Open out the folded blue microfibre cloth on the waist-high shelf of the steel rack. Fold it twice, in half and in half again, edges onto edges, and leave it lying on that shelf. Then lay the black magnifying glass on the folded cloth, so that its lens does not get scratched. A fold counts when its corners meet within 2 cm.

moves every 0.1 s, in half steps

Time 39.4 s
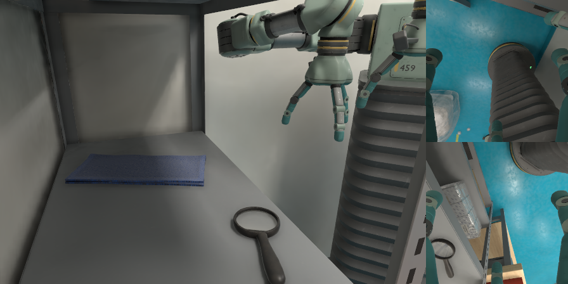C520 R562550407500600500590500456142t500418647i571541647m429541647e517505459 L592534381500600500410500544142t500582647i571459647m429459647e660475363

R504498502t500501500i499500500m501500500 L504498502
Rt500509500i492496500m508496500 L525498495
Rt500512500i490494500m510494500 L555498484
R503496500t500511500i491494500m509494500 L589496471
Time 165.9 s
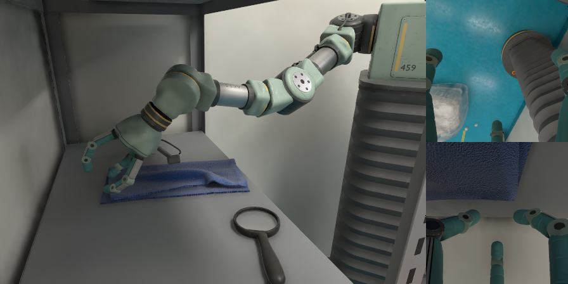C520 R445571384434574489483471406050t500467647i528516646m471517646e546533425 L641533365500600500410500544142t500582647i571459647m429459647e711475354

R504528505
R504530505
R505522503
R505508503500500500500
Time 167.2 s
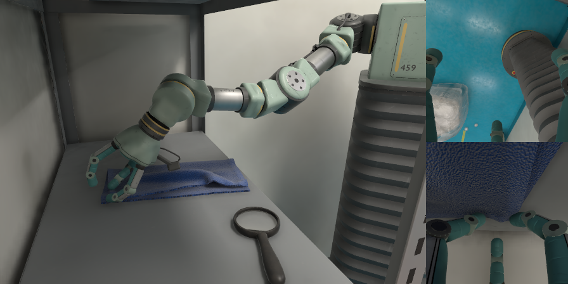C520 R445578384437577487485472405036t500475647i522514646m477513646e544534426 L641533365500600500410500544142t500582647i571459647m429459647e711475354

R507496505t500505500i497497500m504498500
R507498505t500505500i496497500m504498500
R507498505t500505500i496498500m504498500
Rt500505500i496498500m504497500
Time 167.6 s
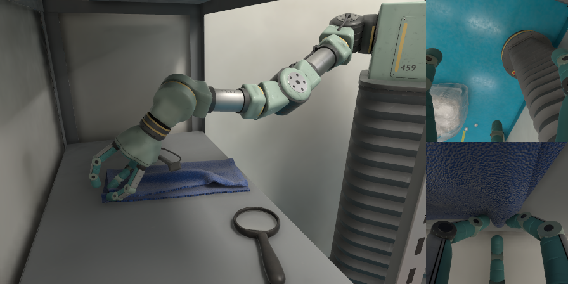C520 R446578385437577487485472405025t500481647i518511646m481511647e545535426 L641533365500600500410500544142t500582647i571459647m429459647e711475354

R507498505t500505500i496498500m504497500
R507498505t500505500i496497500m504497500
R507500505t500505500i496497500m504498500
Rt500505500i496497500m505498500
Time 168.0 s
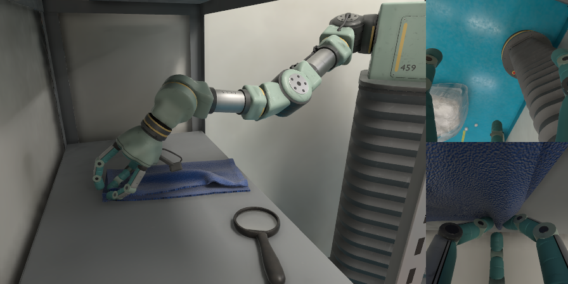C520 R446578385437577487485472405014t500487647i514508647m486508647e546536426 L641533365500600500410500544142t500582647i571459647m429459647e711475354

R505498503t500506500i496497500m505498500
R508498503t500506500i495497500m505497500
Rt500507500i495496500m505497500
R508500503t500508499i494496499m505497500
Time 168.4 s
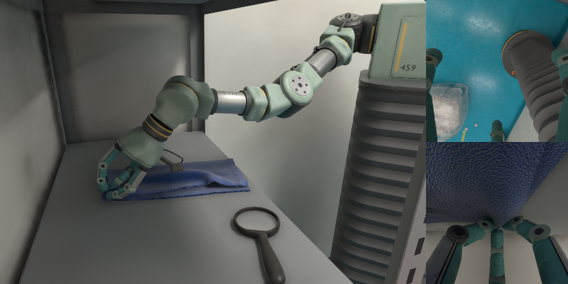C520 R447579385437577487485472405006t500491649i511508648m492505647e546536426 L641533365500600500410500544142t500582647i571459647m429459647e711475354

Rt500509498i493494498m505497499
Rt500504498i498496498m505497500
R503496503m505497500
R498484501m506497499
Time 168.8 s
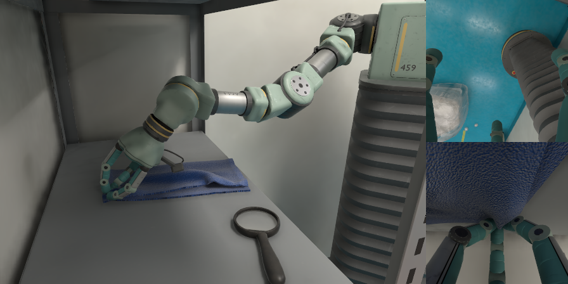C520 R447579385437577487485472405003t500492649i511509649m495503648e547537426 L641533365500600500410500544142t500582647i571459647m429459647e711475354

R493472501t500508497i494494497m504498498
R483472499t500511495i489492494m507496495
R477482498t500514493i485490492m511492492
Rt500514493i485489491m511492491
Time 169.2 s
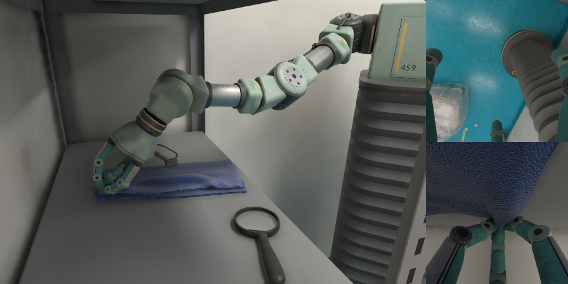C520 R443575384437577487485472405000t500494648i510508648m497504647e543532427 L641533365500600500410500544142t500582647i571459647m429459647e711475354

R494494502
hold
hold
hold
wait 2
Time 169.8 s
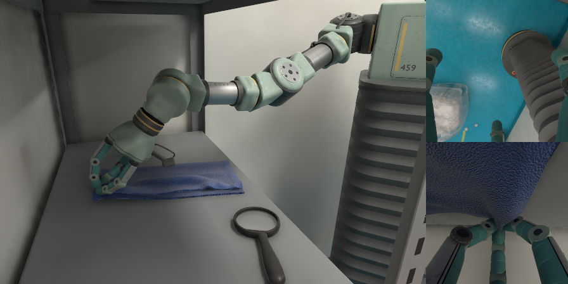C520 R443575384437577487485472405000t500494648i510509648m497504647e541529428 L641533365500600500410500544142t500582647i571459647m429459647e711475354

R507496505
hold
hold
R507496505
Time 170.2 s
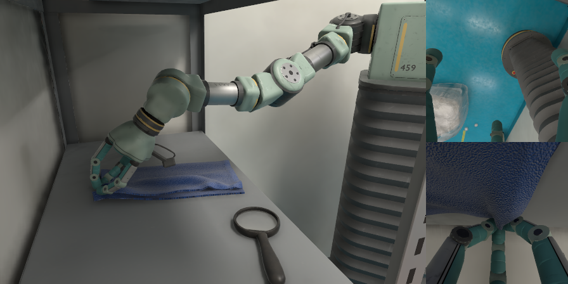C520 R443575384437577487485472405000t500494648i510509648m497504647e541530428 L641533365500600500410500544142t500582647i571459647m429459647e711475354

hold
hold
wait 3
R505502503
R505508503
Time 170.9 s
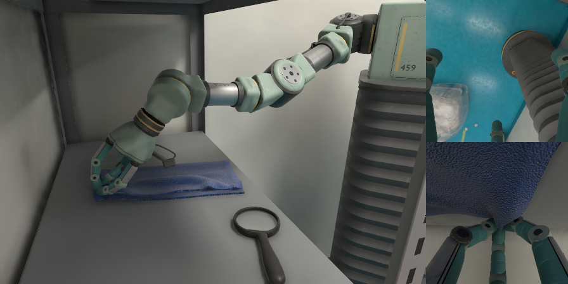C520 R443576384437577487485472405000t500494648i510509648m497504647e541530427 L641533365500600500410500544142t500582647i571459647m429459647e711475354

R504514505
R505516506
hold
R507502505
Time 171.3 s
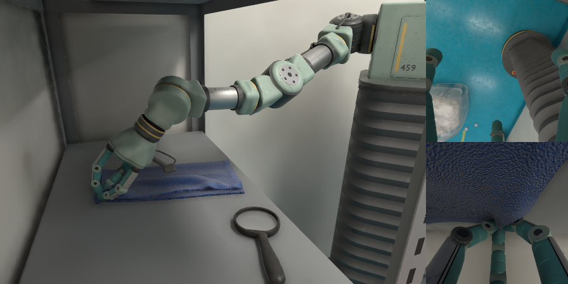C520 R443579384437577487485472405000t500494648i510509648m497504647e541531428 L641533365500600500410500544142t500582647i571459647m429459647e711475354

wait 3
R504496505t500509495i489490493m508493494
R503496503t500494498i501497496m494501498
R503494503t500478500i514505499m480509500
R503494503t500472501i519508499m477512501
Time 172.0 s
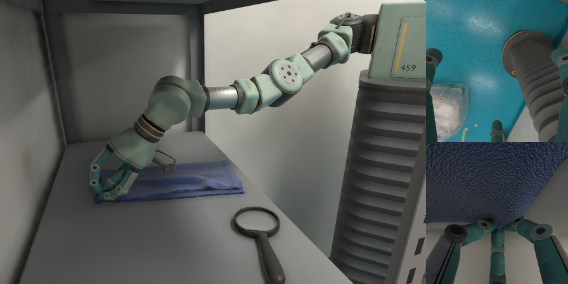C520 R443579384437577487485472405010t500487647i513508646m491506645e540530429 L641533365500600500410500544142t500582647i571459647m429459647e711475354

R501494504t500477499i520510500m480511501
R502496506t500482498i515508499
R502498506t500487498i505503500
R504496505t500490499i500500501
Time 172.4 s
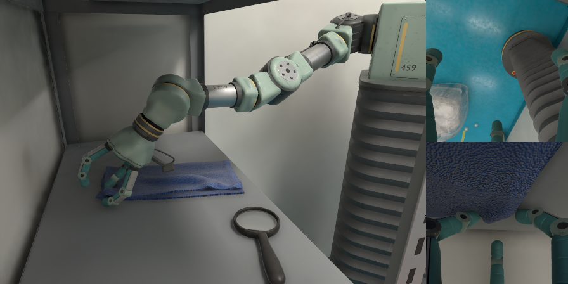C520 R442578384437577487485472405053t500465645i531518646m472516646e539529429 L641533365500600500410500544142t500582647i571459647m429459647e711475354

R503496503t500493500
Rt500496502
R501496504t500498502i499499500
Rt500500502
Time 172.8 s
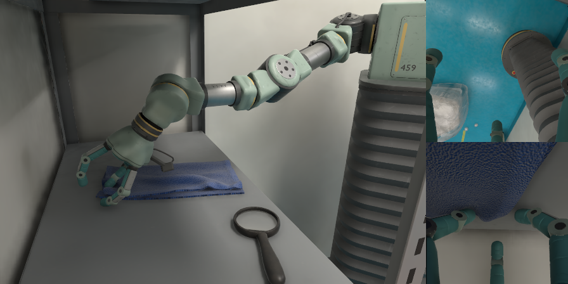C520 R442578383437577488485472405055t500461645i530517647m471517646e538527429 L641533365500600500410500544142t500582647i571459647m429459647e711475354

R501496504t500501502
Rt500502502
R501496504t500503501
hold
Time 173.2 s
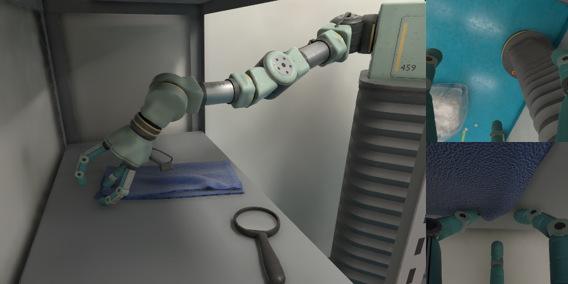C520 R441577383437577488484472405053t500464647i529517647m471517646e537525430 L641533365500600500410500544142t500582647i571459647m429459647e711475354

R503494503t500502500
R504490505
R508470506t500501500
R515452508t500501500
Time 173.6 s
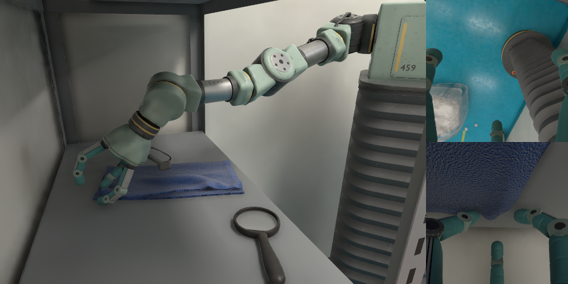C520 R441576383438577488484472405051t500466647i529517647m471517646e536524430 L641533365500600500410500544142t500582647i571459647m429459647e711475354

R521436509
R521436509
R516454507
R510476505
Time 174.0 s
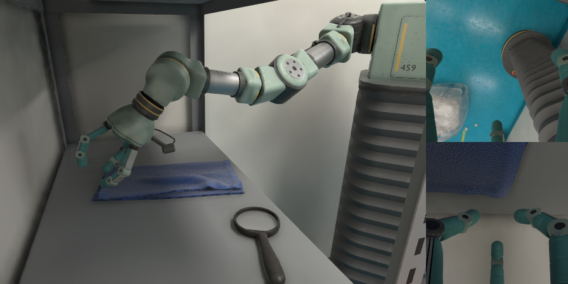C520 R443566384437577487485472405051t500466647i529517647m471517646e542527425 L641533365500600500410500544142t500582647i571459647m429459647e711475354

hold
hold
hold
hold
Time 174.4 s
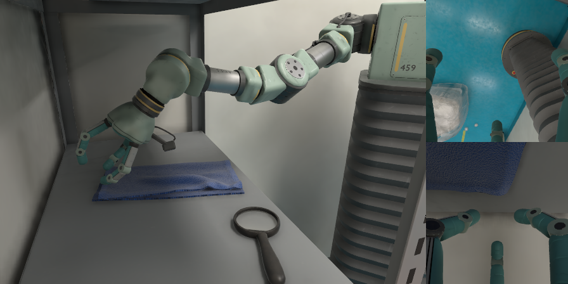C520 R443566384437577487485472405051t500466647i529517647m471517646e542527425 L641533365500600500410500544142t500582647i571459647m429459647e711475354

hold
R534496513502500493500i499500500
R568498524503502485500e543540479
R602502533503502476500
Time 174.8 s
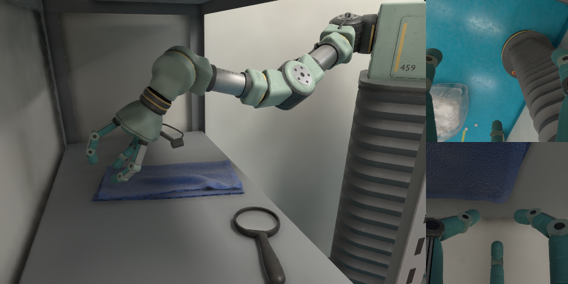C520 R450566386442580488483474405051t500466647i529517647m471517646e546530423 L641533365500600500410500544142t500582647i571459647m429459647e711475354

R615500539503504473500
R622502541504504470500
R623502542505506469500
R623502542507506468500
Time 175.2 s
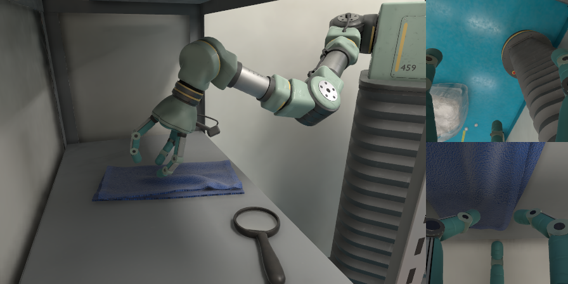C520 R472567393456590491476479405051t500467647i529517647m471517646e559539417 L641533365500600500410500544142t500582647i571459647m429459647e711475354

R623502542507506468500
R622504541507506468500
R622504541505506469500
R622502541505504469500
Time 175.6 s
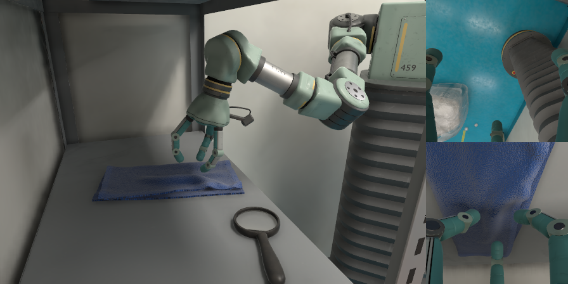C520 R493569400473596495470487406051t500467647i529517647m471517646e572539411 L641533365500600500410500544142t500582647i571459647m429459647e711475354

R620502542505504469500
R609502538505504469500
R591502532505504475500
R558500521504502483500
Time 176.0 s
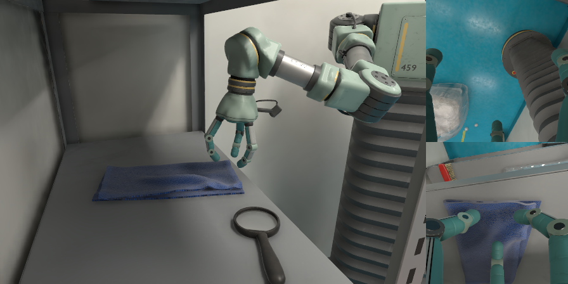C520 R512570407489599498466494406051t500467647i529517647m471517646e584533405 L641533365500600500410500544142t500582647i571459647m429459647e711475354

hold
R507498505
hold
hold
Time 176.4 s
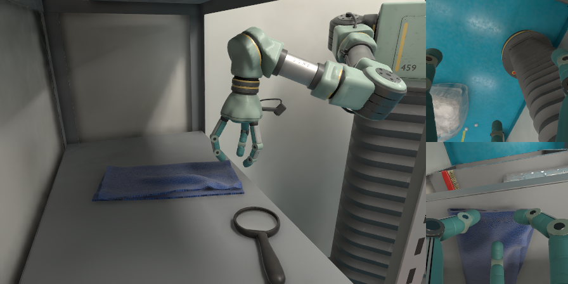C520 R514570407491600499466496406051t500467647i529517647m471517646e586532404 L641533365500600500410500544142t500582647i571459647m429459647e711475354

hold
hold
R498498501
R496498501
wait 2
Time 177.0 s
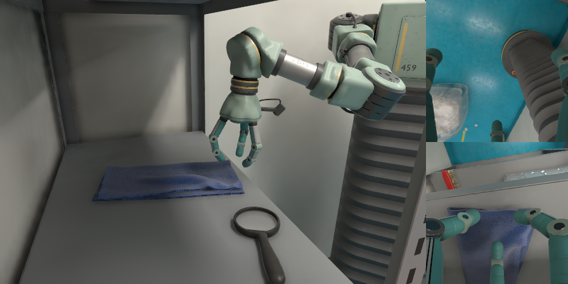C520 R514570407491600499466496406051t500467647i529517647m471517646e586532404 L641533365500600500410500544142t500582647i571459647m429459647e711475354

hold
R496522501
R494546500500498500500
R493558501
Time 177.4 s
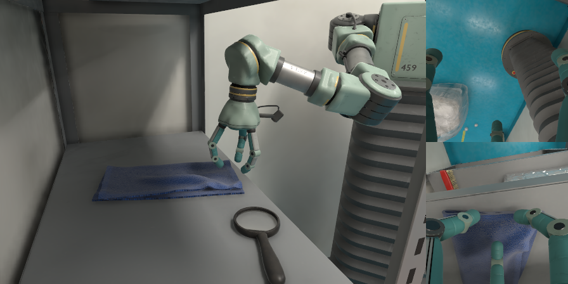C520 R513575407492600499467496406051t500467647i529517647m471517646e585535405 L641533365500600500410500544142t500582647i571459647m429459647e711475354

R496550501
R497530503
hold
hold
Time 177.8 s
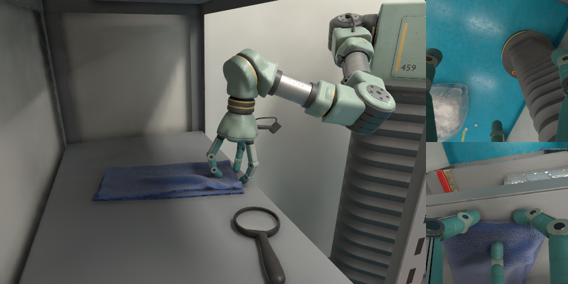C520 R512580407492600499467496406050t500467647i529517647m472517646e585541408 L641533365500600500410500544142t500582647i571459647m429459647e711475354

hold
hold
Rt500505500i497498500m503498501
Rt500506500i496497500
Rt500506500i496497500m504498500
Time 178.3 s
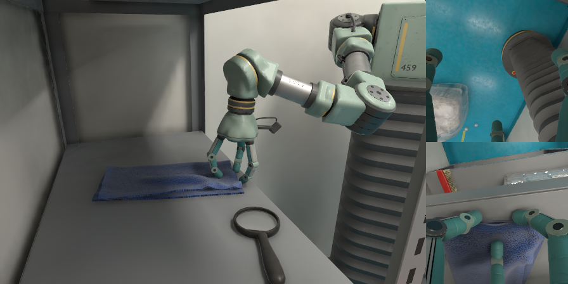C520 R512580407491600499467496406045t500470647i526516647m473516647e585541408 L641533365500600500410500544142t500582647i571459647m429459647e711475354

Rt500506500i496497500m505497500
Rt500506500i496498500m505497500
Rt500506500i496498500m505497500
Rt500506500i496498500m505497500
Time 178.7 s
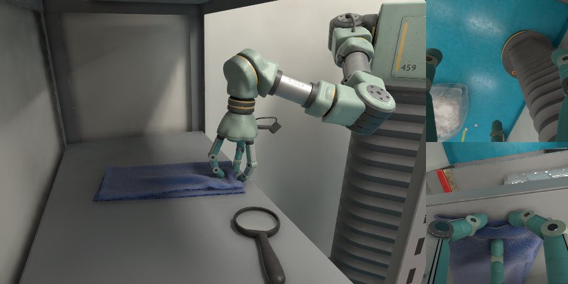C520 R512580407491600499467496406034t500478647i522513647m477514647e585541408 L641533365500600500410500544142t500582647i571459647m429459647e711475354

Rt500506500i496497500m505497500
Rt500506500i495497500m505497500
Rt500506500i495497500m505497500
Rt500506500i495498500m505497500
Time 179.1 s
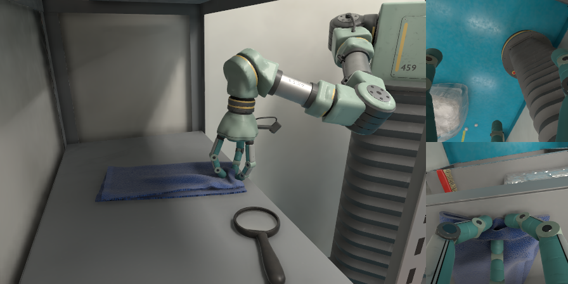C520 R512580407491600499467496406022t500485647i517510647m480512647e585541408 L641533365500600500410500544142t500582647i571459647m429459647e711475354

Rt500506500i495497500m506496500
Rt500506499i495497499m506496499
Rt500506500i495497500m506496499
Rt500506500i495497500m502499499
